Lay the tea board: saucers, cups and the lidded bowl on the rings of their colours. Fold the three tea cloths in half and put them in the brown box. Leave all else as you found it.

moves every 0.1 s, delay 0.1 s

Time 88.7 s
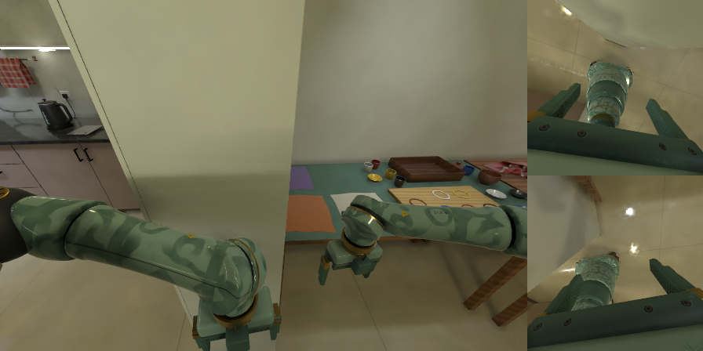C534 R552626325500600500599500515110e614554292 L489614288500600499599500516110e419544295 E491533

hold
E490498
E464495
E431490
E403486
E393484
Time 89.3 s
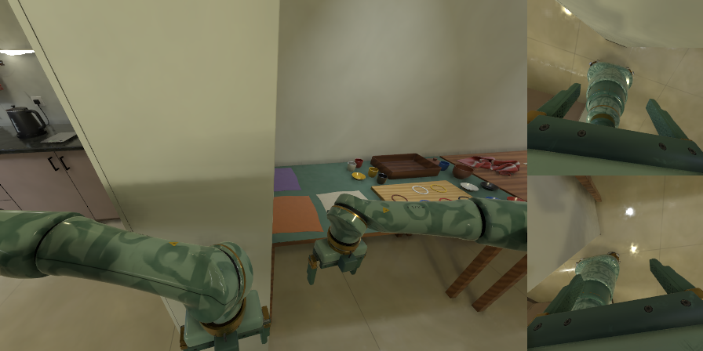C533 R545626328500600500598500522110e610554300 L485615287500600499597500523110e414545289 E487532

E403486
E433490
hold
hold
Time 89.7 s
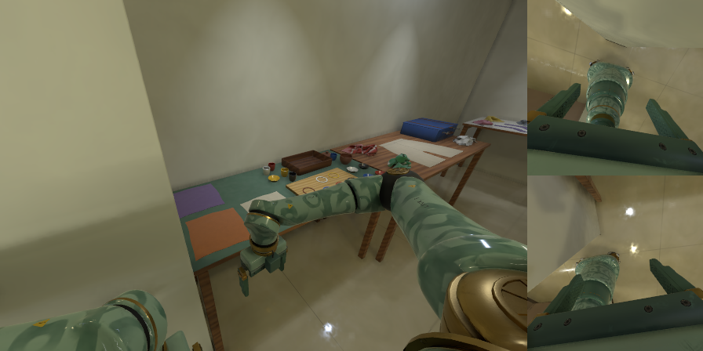C529 R497627337500600500578500562110e567556340 L461616274500600499578500563110e396546245 E461528

hold
hold
hold
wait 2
E487502
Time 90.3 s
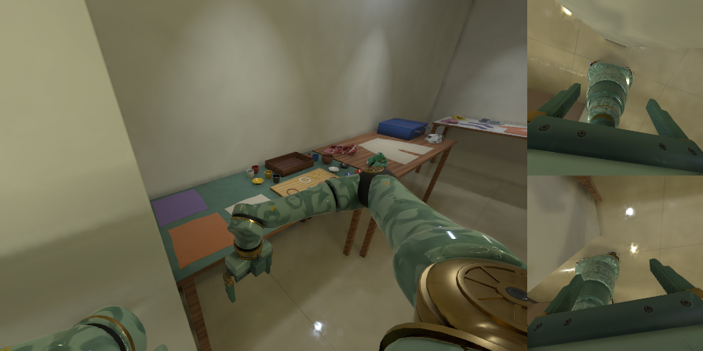C529 R491628337500600500575500566110e562556343 L459616272500600499574500567110e396546240 E458528

E459507
E424512
E393517
E376520
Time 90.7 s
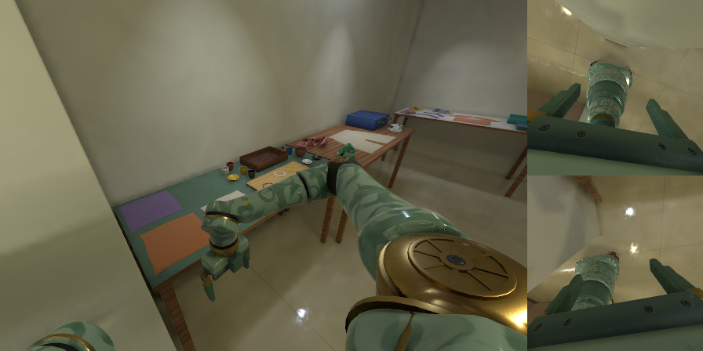C530 R472627334500600500562500579110e539555353 L451616264500600499561500579110e395546221 E447530

E376520
E394517
E428511
hold
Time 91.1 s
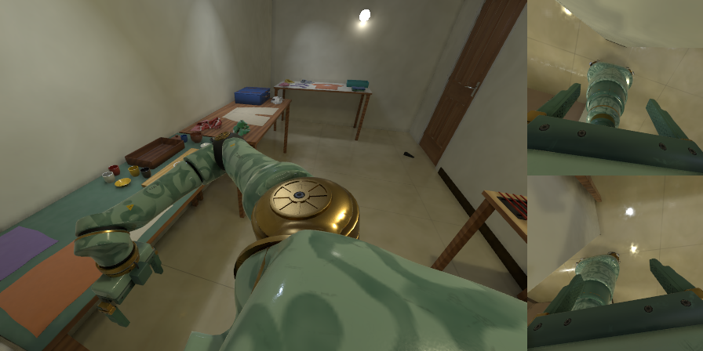C535 R424625308500600500517500599110e475553357 L440614237500600499516500599110e411544173 E419534

hold
hold
hold
hold
hold
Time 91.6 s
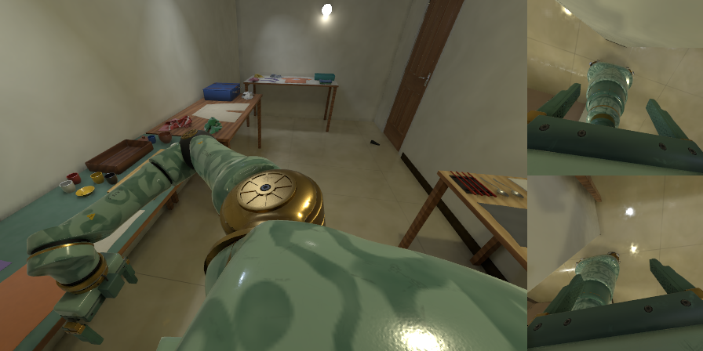C536 R417625302500600500508500600110e464553355 L439614232500600500507500600110e416544165 E414535

hold
E509501
E530502
E560504
E592505
E621507
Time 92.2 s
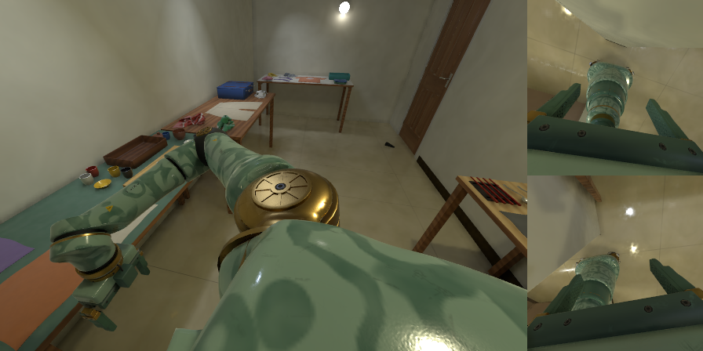C536 R425625309500600500518500598110e476553358 L440613238500600499517500599110e410544173 E420535

E644508
E659509
E664510
E660510
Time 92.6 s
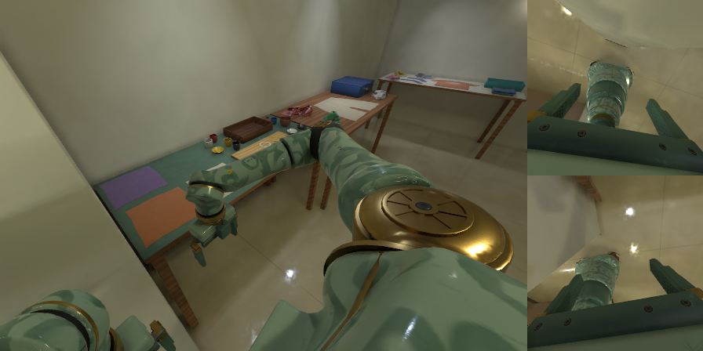C538 R469624334500600500560500580110e536552355 L450613264500600499559500581110e395543219 E446537

E647509
E625507
E596505
E561503
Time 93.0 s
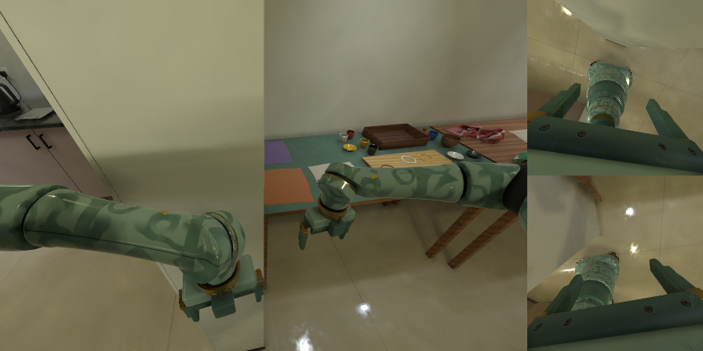C540 R547623328500600500598500520110e611552299 L486612288500600499598500521110e416542291 E488539

hold
hold
hold
hold
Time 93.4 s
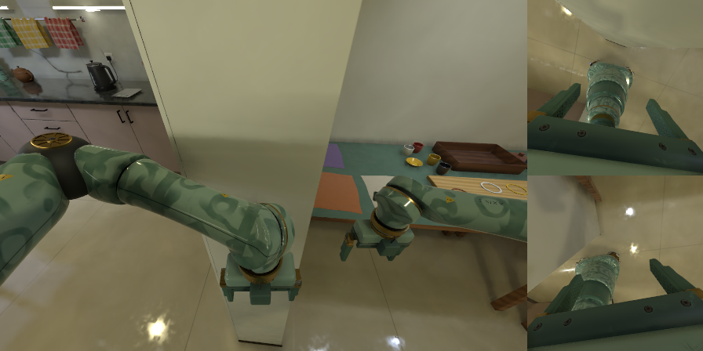C541 R567623317500600500600500500110e623551275 L499612290500600499600500500110e430542308 E500540

hold
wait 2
B495499500
B482496500
R500499498 L500499498 B468492500
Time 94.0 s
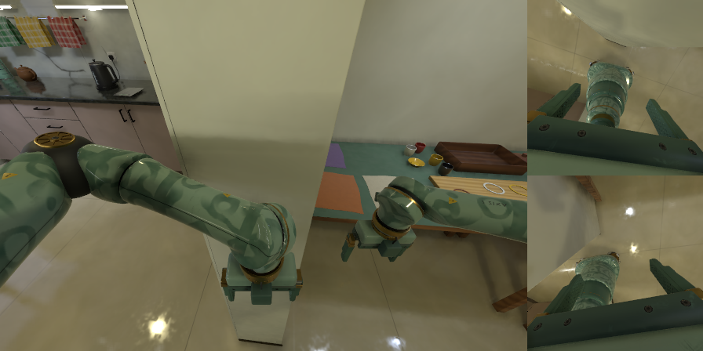C541 R567623316500600500600500499110e623551274 L499612289500600499600500500110e431542308 E500540

B456490500
B449488500
B448488500
B454489500
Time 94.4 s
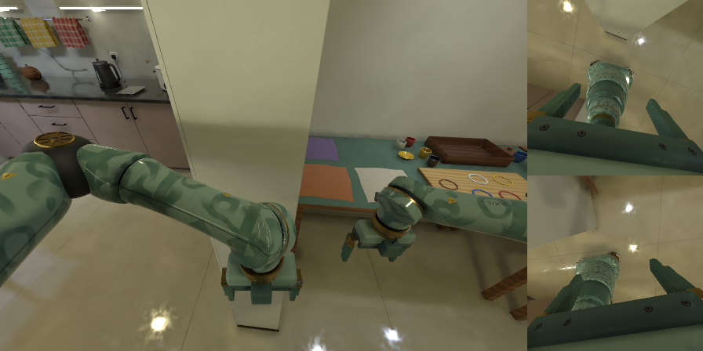C541 R567623317500600500600500499110e623551277 L499612290500600499600500500110e430542311 E500540

B464492500
B478495500
B492497500
B499496500
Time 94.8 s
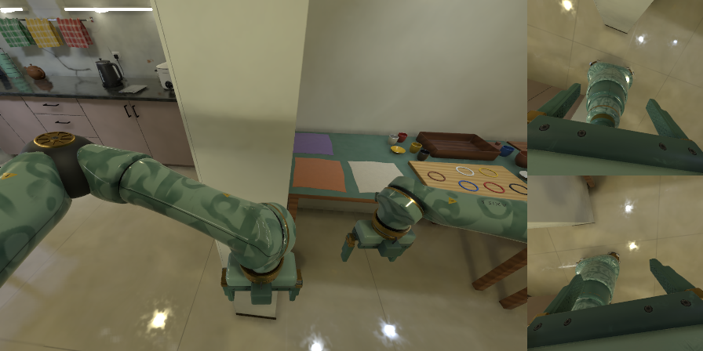C540 R567623317500600501600500499110e623551276 L499612290499600500600501500110e430542310 E500540

B501491500
B500486500
B500481500
B500477500
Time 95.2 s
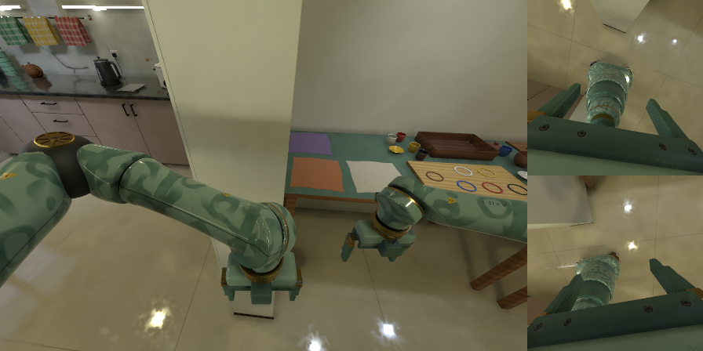C541 R567623316500600500600500499110e622551274 L499612290500600499600500500110e430542308 E500540

B501472500
B501467500
B500463500
B500460500
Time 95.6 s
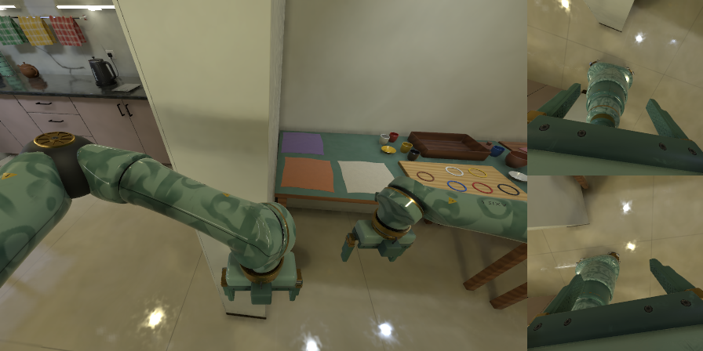C541 R567623316501600500600499499110e624551274 L499612290500600499600500500110e431542308 E500540

B500456500
B500453500
B500450500
B500448500
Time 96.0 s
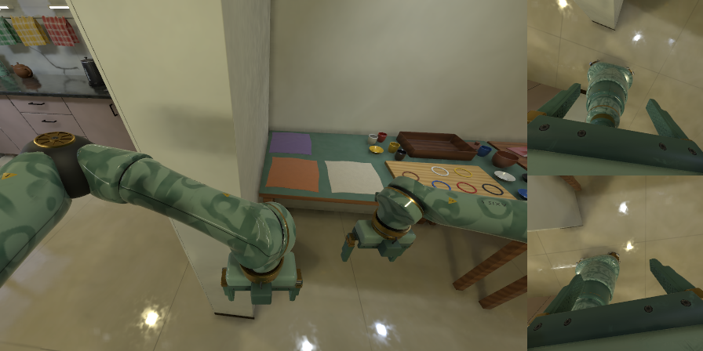C541 R567623316500600500600500499110e621551274 L499612290500600499600500500110e428542308 E500540

B500446500
B500444500
B500443500
B500442500
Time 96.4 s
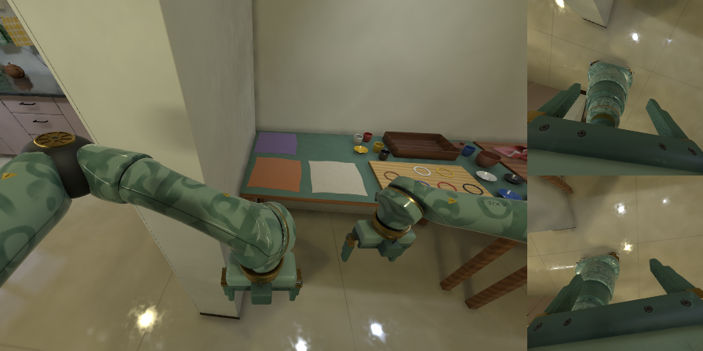C541 R567623316500600500600500499110e623551274 L499612290500600499600500500110e431542308 E500540

B500442500
B500442500
B500443500
B500444500
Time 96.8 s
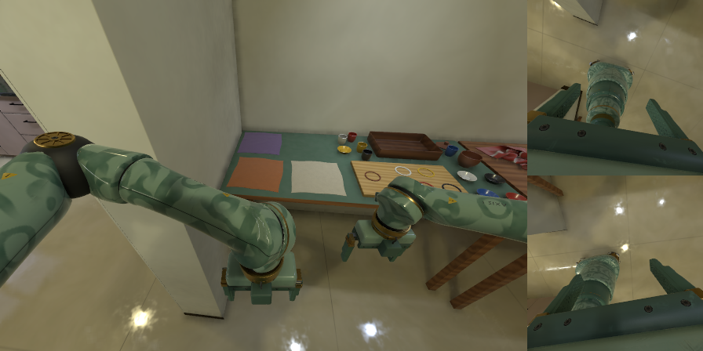C541 R567623316500600500600500499110e623551274 L499612290500600499600500500110e431542308 E500540

B500445500
B500447500
B500449500
B500452500
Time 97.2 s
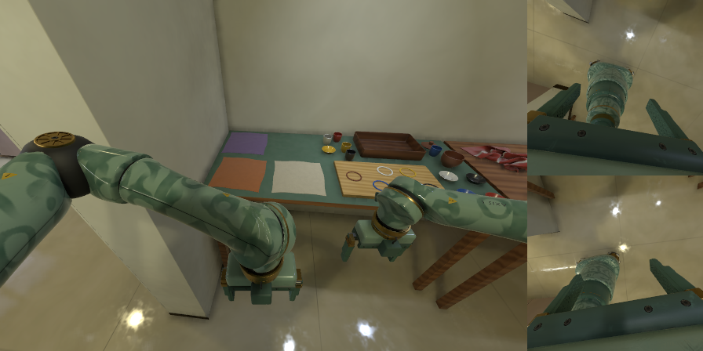C541 R567623316500600500600500499110e623551274 L499612290499600499600501500110e430542308 E500540

B500455500
B500459500
B500462500
B500466500
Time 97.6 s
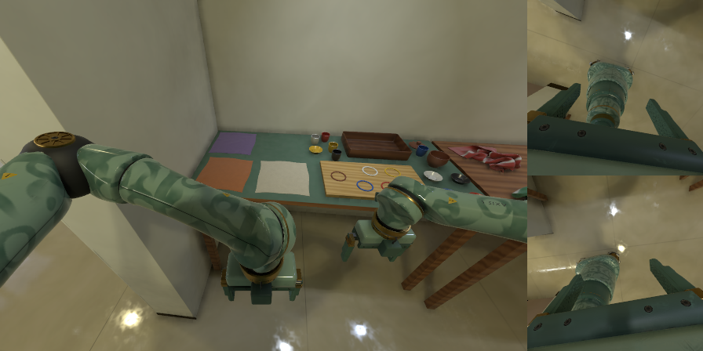C541 R567623316500600500600500499110e621551274 L499612290499600499600501500110e428542308 E500540

B500471500
B500476500
B500480500
B500484500
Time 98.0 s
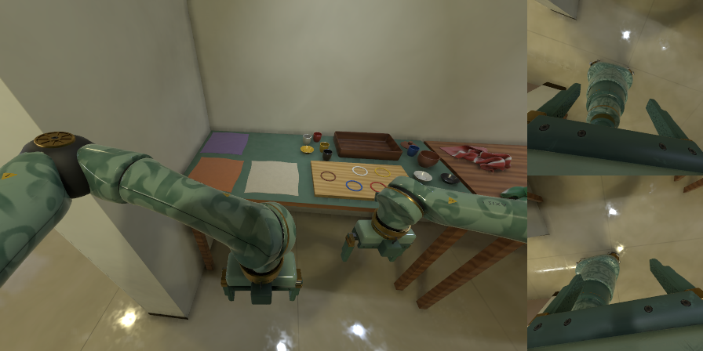C541 R567623316500600500600500499110e622551274 L499612290499600499600501500110e429542308 E500540

B500489500
hold
B501497500
B503495499
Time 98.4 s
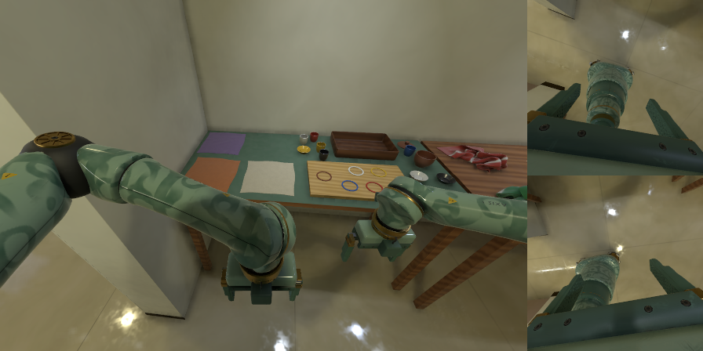C541 R567623316500600500600500499110e623551274 L499612290499600499600501500110e430542308 E500540

B505490499
B508484498
B512479498
B515474498
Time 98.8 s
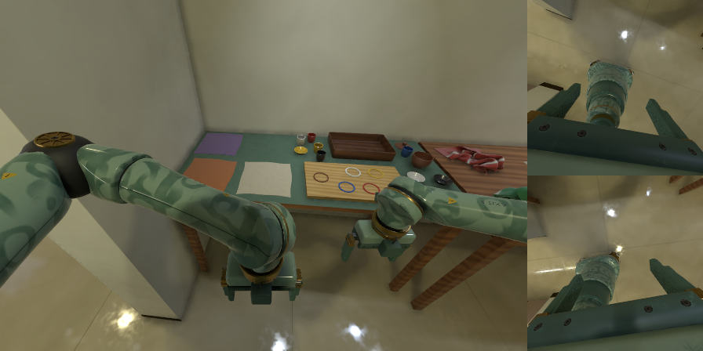C541 R567623316500600500600500499110e622551274 L499612290500600500600500500110e429542308 E500540

B517469497
B519465496
B521460496
B523456496
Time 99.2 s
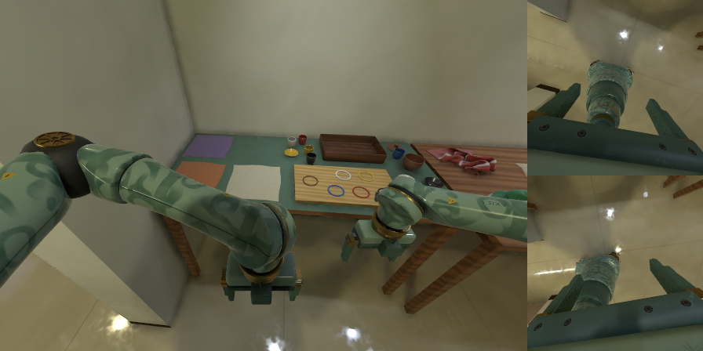C541 R567623316500600500600500499110e624551274 L499612290500600499600500500110e431542308 E500540

B525453496
B527450495
B528447495
B529446495
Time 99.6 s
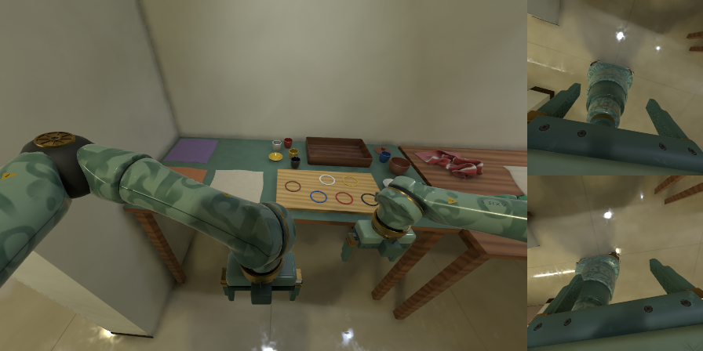C541 R567623316500600500600500499110e624551274 L499612290500600499600500500110e431542308 E500540

B530444495
B531443494
B531442494
B531443494
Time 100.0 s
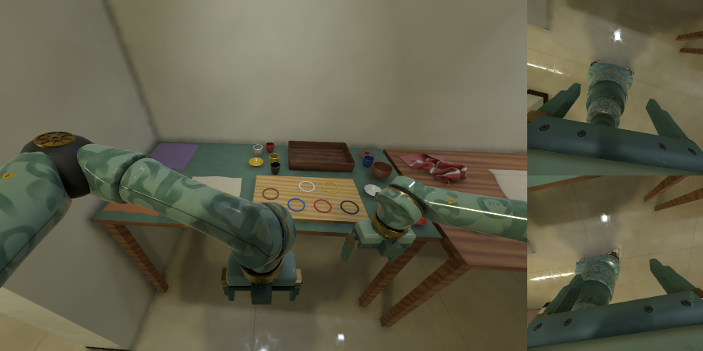C541 R567623316500600500600500499110e623551274 L499612290500600499600500500110e431542308 E500540

B530443495
B530444495
B529446495
B528448495
